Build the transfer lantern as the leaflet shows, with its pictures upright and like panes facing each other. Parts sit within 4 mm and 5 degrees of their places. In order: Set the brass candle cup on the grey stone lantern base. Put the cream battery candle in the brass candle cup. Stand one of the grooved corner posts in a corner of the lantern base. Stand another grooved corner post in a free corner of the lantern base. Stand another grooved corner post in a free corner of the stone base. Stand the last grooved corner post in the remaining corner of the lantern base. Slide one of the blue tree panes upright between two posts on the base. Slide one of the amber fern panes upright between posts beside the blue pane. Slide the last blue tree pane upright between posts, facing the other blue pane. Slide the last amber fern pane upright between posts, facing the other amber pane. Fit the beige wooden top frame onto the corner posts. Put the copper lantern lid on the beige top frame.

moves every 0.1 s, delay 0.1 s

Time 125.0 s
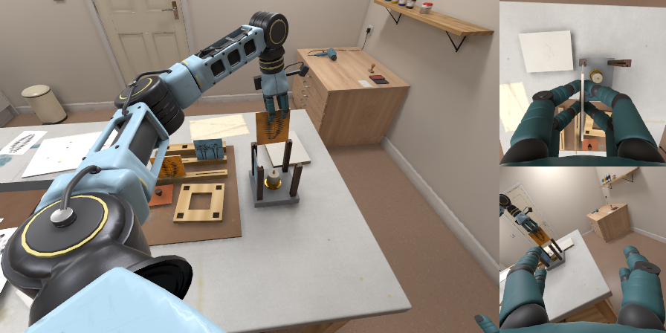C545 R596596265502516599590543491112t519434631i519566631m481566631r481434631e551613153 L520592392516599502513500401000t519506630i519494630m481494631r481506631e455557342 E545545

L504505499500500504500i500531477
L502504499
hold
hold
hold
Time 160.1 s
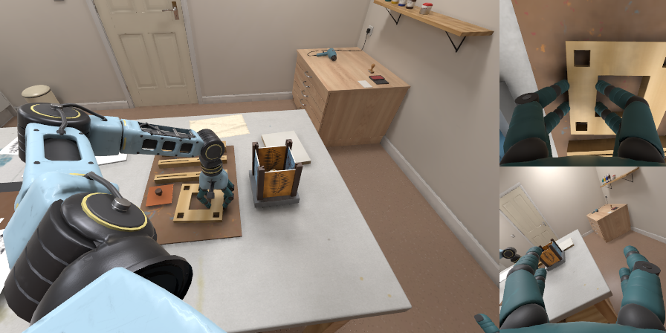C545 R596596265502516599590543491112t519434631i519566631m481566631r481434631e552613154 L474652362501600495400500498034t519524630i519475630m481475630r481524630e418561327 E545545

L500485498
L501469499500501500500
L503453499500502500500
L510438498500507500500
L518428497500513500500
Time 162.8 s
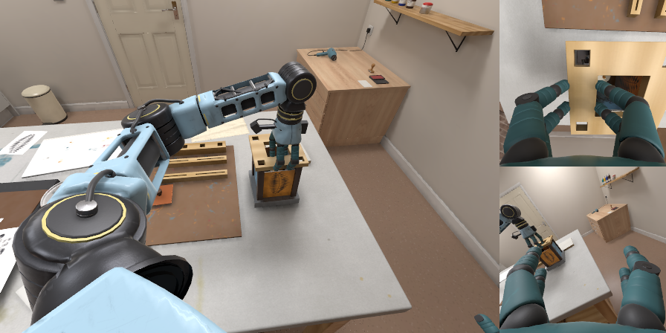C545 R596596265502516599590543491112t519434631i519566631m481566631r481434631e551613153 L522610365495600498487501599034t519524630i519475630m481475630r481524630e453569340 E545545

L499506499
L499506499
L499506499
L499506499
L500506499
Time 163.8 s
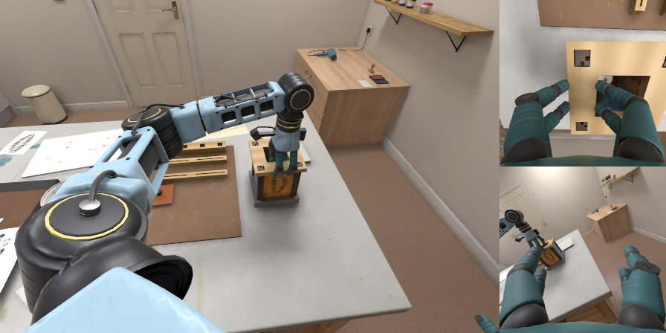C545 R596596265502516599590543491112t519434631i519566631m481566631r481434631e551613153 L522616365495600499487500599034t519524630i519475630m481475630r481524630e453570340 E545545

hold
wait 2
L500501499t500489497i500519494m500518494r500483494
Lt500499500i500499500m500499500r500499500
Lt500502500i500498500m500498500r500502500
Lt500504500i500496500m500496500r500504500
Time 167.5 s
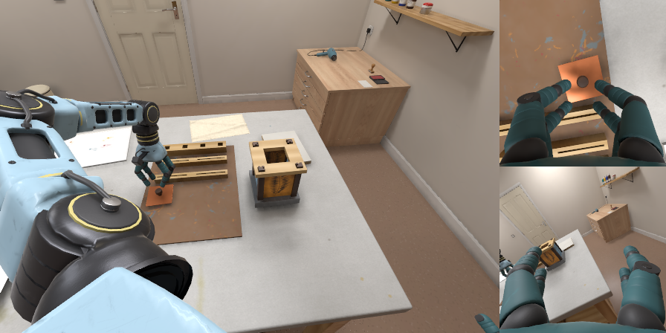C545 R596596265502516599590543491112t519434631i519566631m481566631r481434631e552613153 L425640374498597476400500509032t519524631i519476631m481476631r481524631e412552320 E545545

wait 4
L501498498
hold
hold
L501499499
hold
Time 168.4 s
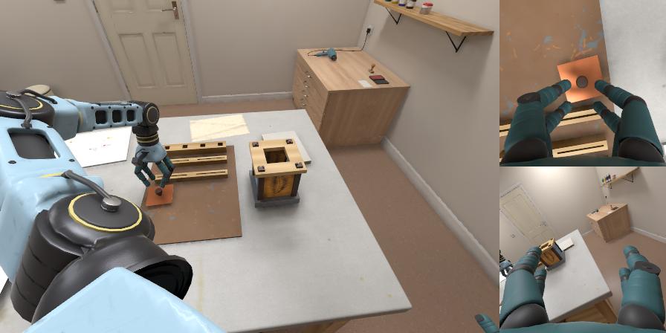C545 R596596265502516599590543491112t519434631i519566631m481566631r481434631e552613153 L425640374498597476400500510032t519524631i519476631m481476631r481524631e412552320 E545545

hold
L501503499
L501507500
L500515500
L500521499t500494500i500506500m500506500r500493500
L500521499i500505500m500505500r500495500
L500517498t500495499i500507499m500507499r500492498
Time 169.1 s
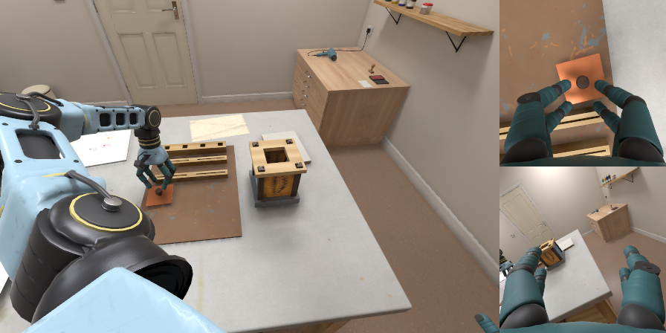C545 R596596265502516599590543491112t519434631i519566631m481566631r481434631e552613153 L426644374498597476400500509031t519523631i519477631m481477631r481523631e413554322 E545545

L500509499t500496500i500504500m500504500r500495500
Lt500495500i500505500m500505500r500495500
Li500499500r500496500
Lt500501500m500504500r500496500
Lt500497499i500505499m500503499r500497499
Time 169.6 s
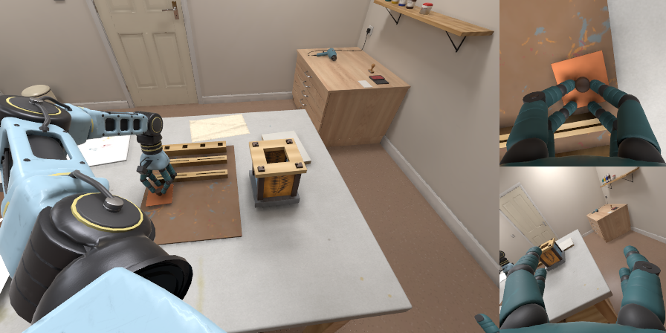C545 R596596265502516599590543491112t519434631i519566631m481566631r481434631e552613153 L426649374498597476400500510018t519517631i519482631m481484631r481515631e414556323 E545545

Lt500492497i500514495m500509496r500491496
Lt500487495i500520493m500515493r500484493
L500500499t500486494i500520492m500516493r500484492
L500496499m500511495
L501490499t500487495r500490495
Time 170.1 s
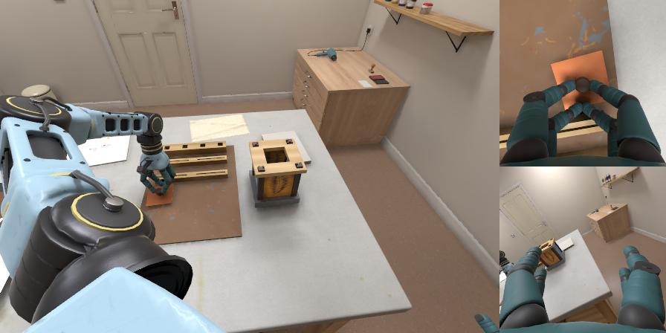C545 R596596265502516599590543491112t519434631i519566631m481566631r481434631e552613153 L426649374498597476400500510016t519515631i519484631m481493627r481505628e414556323 E545545

L505478499500498500500i500520492
L512463500500494500500
L521449501501490501500
L531438501501484501500
L540432502501480501500
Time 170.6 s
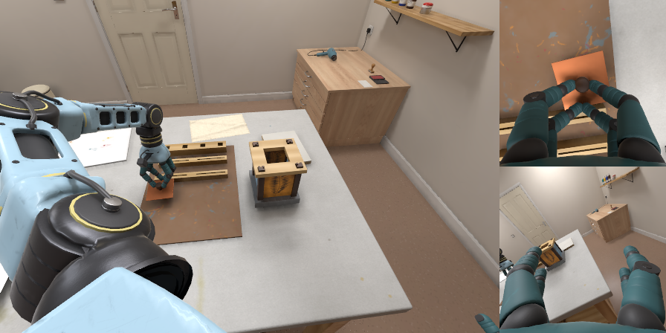C545 R596596265502516599590543491112t519434631i519566631m481566631r481434631e552613153 L429640374499597476400500505016t519515630i519483631m481494627r481505627e412552320 E545545

L547431503500476501500
L554435504500472501500
L560440504499469502500
L565450504499467502500
L570461503499465502500
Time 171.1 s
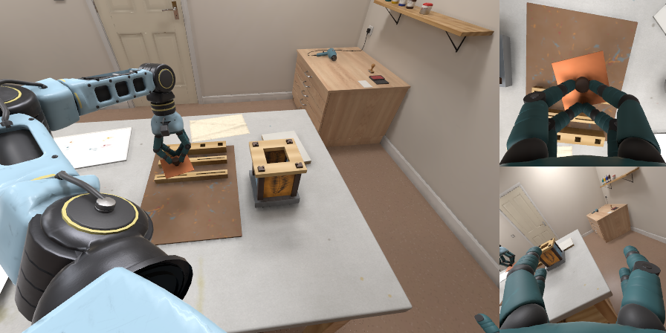C545 R596596265502516599590543491112t519434631i519566631m481566631r481434631e552613153 L447614376504598478404498472016t518515630i519483631m481494627r481505627e412550320 E545545

L573474503500464502500
L574485502500463502500
L575492502500463502500
L575496501499463501500
L575498500499463501500e540516523
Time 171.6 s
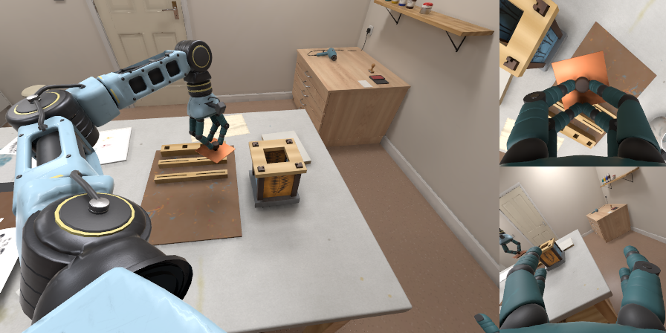C545 R596596265502516599590543491112t519434631i519566631m481566631r481434631e552613153 L476603378510598482429494430016t518515630i519483631m481494627r481505627e422558329 E545545

L574499500499463501500
L570498500500466501500
L563498500500470501500
L551500499500475500500
L538503499500481500500
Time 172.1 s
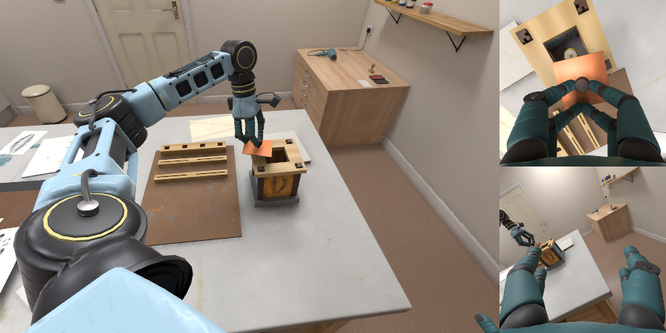C545 R596596265502516599590543491112t519434631i519566631m481566631r481434631e551613153 L504603379515598487470492405016t518515630i519483631m481494627r481505627e438564338 E545545

L525506499500488500500
L513509499
L506509499500497499500
hold
hold
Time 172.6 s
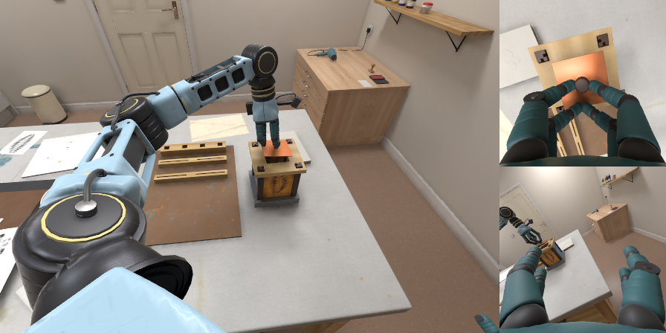C545 R596596265502516599590543491112t519434631i519566631m481566631r481434631e551613153 L515606379517598489487491401016t518515630i519483631m481494627r481505627e446566340 E545545

L499500498
hold
Lt500488496i500521491
hold
hold
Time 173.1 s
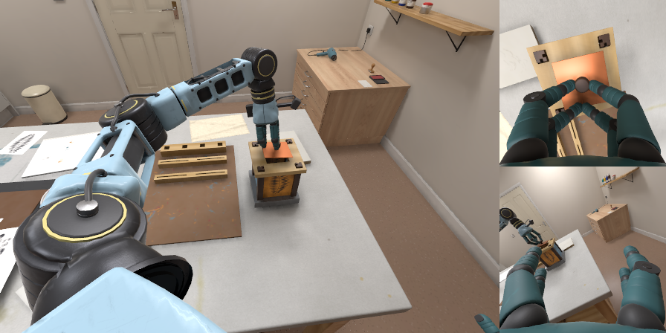C545 R596596265502516599590543491112t519434631i519566631m481566631r481434631e551613153 L515607379518598489488491401016t518515630i519483631m481494627r481505627e445566339 E545545

hold
hold
L499499499
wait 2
L499500498
L499502497501499501500
L499504496502498501500
L499505496
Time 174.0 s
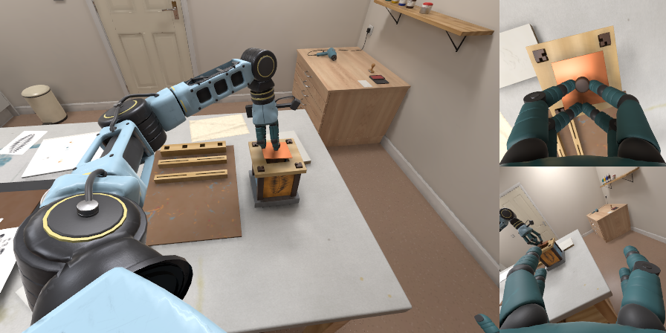C545 R596596265502516599590543491112t519434631i519566631m481566631r481434631e551613153 L515607379517598489488491401016t518515631i519483631m481494627r481505627e445566339 E545545

L500504498
L501503500
L502501502
L503500503
L503500502501500499500
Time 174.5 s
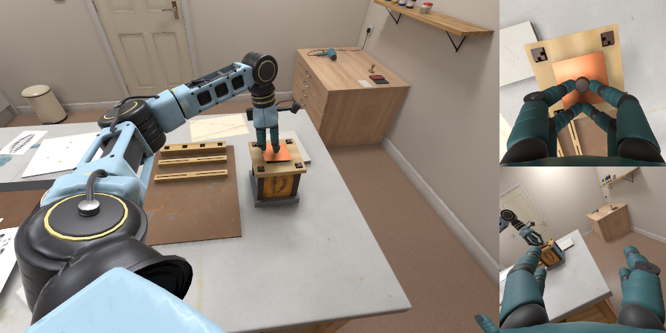C545 R596596265502516599590543491112t519434631i519566631m481566631r481434631e551613153 L515609379517598491490492401016t518515631i519483631m481494627r481505627e445567339 E545545

L501502500503499497500
L499503498506499496500
L497504496507500495500
L497505495507500495500
L497504496
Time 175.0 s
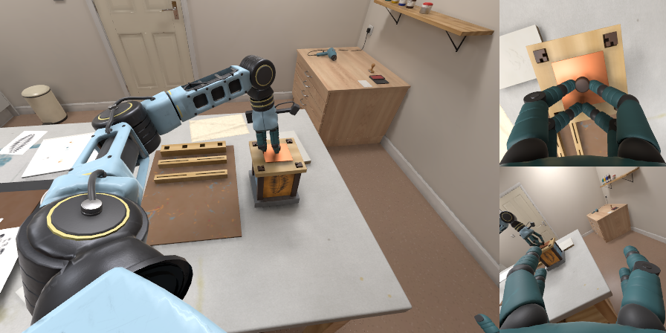C545 R596596265502516599590543491112t519434631i519566631m481566631r481434631e551613153 L515611380521598497490499401016t518515631i519483631m481494627r481505627e442567338 E545545

L498503496
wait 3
L499500499t500489496i500519492m500508496r500492496
Lt500495498i500509497m500504498r500496498
Lt500501500i500499500m500499500r500501500
Lt500503500i500497500m500497500r500503500
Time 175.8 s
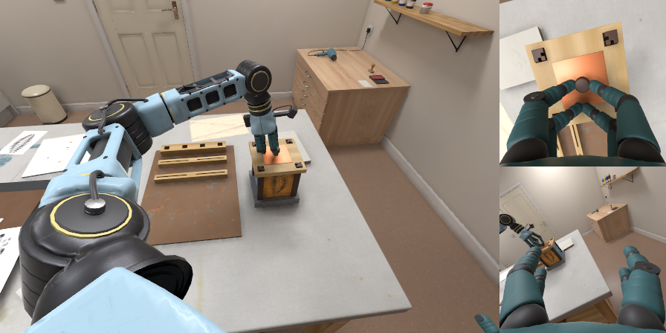C545 R596596265502516599590543491112t519434631i519566631m481566631r481434631e551613153 L515612379523597499490502401016t518516631i519483631m481493627r481506628e439567337 E545545

Lt500504500i500495500m500496500r500504500
Lt500508500i500492500m500489502r500512502
Li500494500m500488503r500513503
Lt500504500i500497500m500488503r500513503
hold
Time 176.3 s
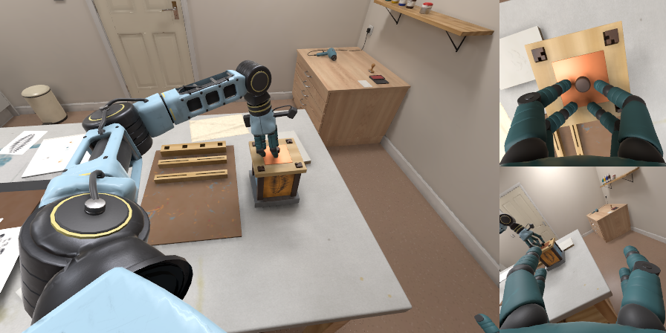C545 R596596265502516599590543491112t519434631i519566631m481566631r481434631e551613153 L515612379523597499490502401032t518524631i519475631m481483630r481517630e439567337 E545545

Lm500495501r500505501
Lr500504501
L500496499r500504501
L500491498
L500482498
L500472498r500500499
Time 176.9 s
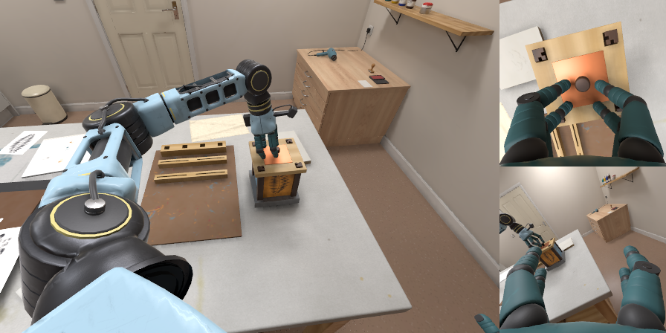C545 R596596265502516599590543491112t519434631i519566631m481566631r481434631e551613153 L515611379523597499490502401033t518524631i519475631m481477631r481524631e439567337 E545545

L497460498500500499500r500499500
L493452496500500498500
L485451492500500496500
L476455489499500494500
L466466484498500491500
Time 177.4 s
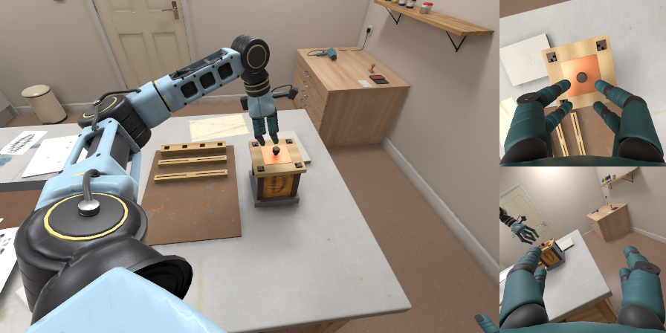C545 R596596265502516599590543491112t519434631i519566631m481566631r481434631e551613153 L513597378525597500490502401033t518524631i519475631m481477631r481524631e438563337 E545545

L458477481497500489500
L453487478497500487500
L451493477497500487500
L454497478498500488500e449467453
L460498481498500489500
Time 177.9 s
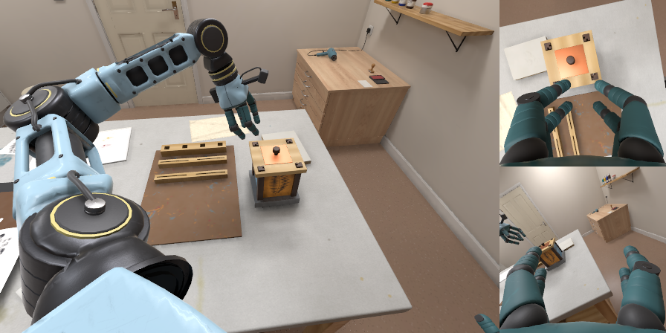C545 R596596265502516599590543491112t519434631i519566631m481566631r481434631e552613153 L498587371539592497491501400033t518524631i519475631m481477631r481524631e418554326 E545545

L470499486498500491500
L479500490498501494500
L488500494
hold
L498500498499500499500
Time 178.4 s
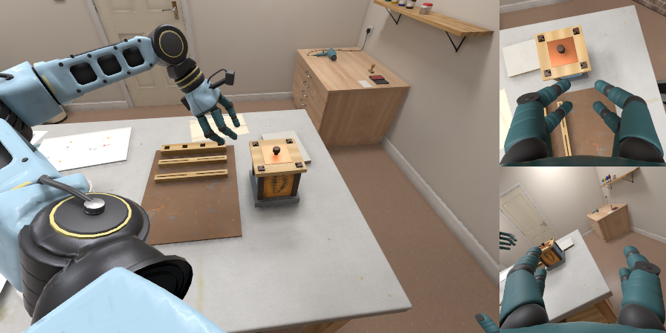C545 R596596265502516599590543491112t519434631i519566631m481566631r481434631e552613154 L486587366549587496490500400033t518524631i519475631m481477631r481524631e407546314 E545545

hold
hold
hold
hold
hold
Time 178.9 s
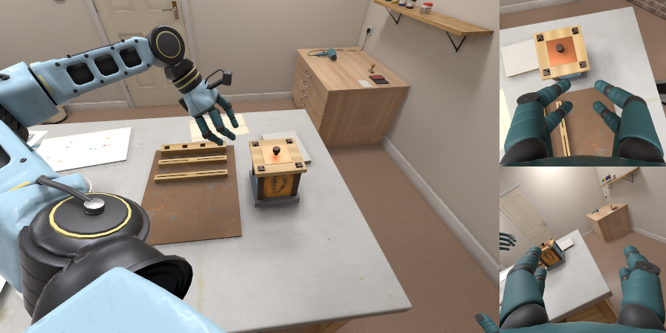C545 R596596265502516599590543491112t519434631i519566631m481566631r481434631e552613153 L486587366550586495490500400033t518524631i519475631m481477631r481524631e406546313 E545545

hold
hold
hold
hold
hold
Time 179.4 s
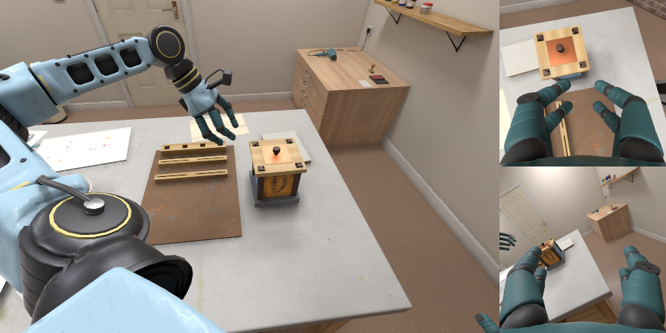C545 R596596265502516599590543491112t519434631i519566631m481566631r481434631e552613153 L486587366550586495490500400033t518524631i519475631m481477631r481524631e406546313 E545545

done
